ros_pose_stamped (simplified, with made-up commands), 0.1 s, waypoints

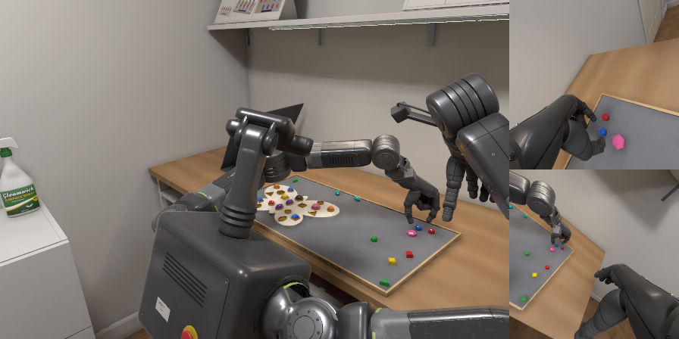R 435 -276 245, 0 0 -100, 100 0 0, 96, tips 15 -12 123, 21 106 124, 4 106 125, -13 107 122, -28 104 102. L 682 -85 44, 0 0 -100, -82 57 0, 21, tips 15 -22 124, 15 -72 126, 6 -44 74, -10 -40 66, -21 -39 59. Base. Camera -215 -515 561, 58 73 -36, 77 -63 -6
right_pose: {position: {x: 0.4353, y: -0.2764, z: 0.2448}, orientation: {x: -0.707, y: -0.707, z: 0.001, w: 0.001}}
right_gripper: {position: 0.0960}
right_thumb: {thumb_x: 0.0150, thumb_y: -0.0120, thumb_z: 0.1231}
right_index: {index_x: 0.0211, index_y: 0.1056, index_z: 0.1242}
right_middle: {middle_x: 0.0040, middle_y: 0.1063, middle_z: 0.1253}
right_ring: {ring_x: -0.0125, ring_y: 0.1067, ring_z: 0.1216}
right_little: {little_x: -0.0281, little_y: 0.1044, little_z: 0.1022}
left_pose: {position: {x: 0.6821, y: -0.0847, z: 0.0444}, orientation: {x: -0.462, y: 0.887, z: 0.002, w: 0.000}}
left_gripper: {position: 0.0214}
left_thumb: {thumb_x: 0.0148, thumb_y: -0.0215, thumb_z: 0.1244}
left_index: {index_x: 0.0153, index_y: -0.0721, index_z: 0.1257}
left_middle: {middle_x: 0.0061, middle_y: -0.0437, middle_z: 0.0738}
left_ring: {ring_x: -0.0096, ring_y: -0.0402, ring_z: 0.0656}
left_little: {little_x: -0.0213, little_y: -0.0391, little_z: 0.0594}
base: {forward: 0.0000, left: 0.0000, turn_left: 0.000}

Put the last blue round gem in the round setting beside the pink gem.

right_pose: {position: {x: 0.4354, y: -0.2769, z: 0.2445}, orientation: {x: -0.707, y: -0.707, z: 0.001, w: 0.000}}
left_pose: {position: {x: 0.6825, y: -0.0842, z: 0.0316}, orientation: {x: -0.458, y: 0.889, z: 0.003, w: -0.001}}
left_gripper: {position: 0.0075}
left_thumb: {thumb_x: 0.0148, thumb_y: -0.0300, thumb_z: 0.1244}
left_index: {index_x: 0.0153, index_y: -0.0626, index_z: 0.1257}
left_middle: {middle_x: 0.0061, middle_y: -0.0437, middle_z: 0.0739}
left_ring: {ring_x: -0.0095, ring_y: -0.0401, ring_z: 0.0654}
left_little: {little_x: -0.0211, little_y: -0.0391, little_z: 0.0595}
base: {forward: 0.0000, left: 0.0002, turn_left: 0.000}
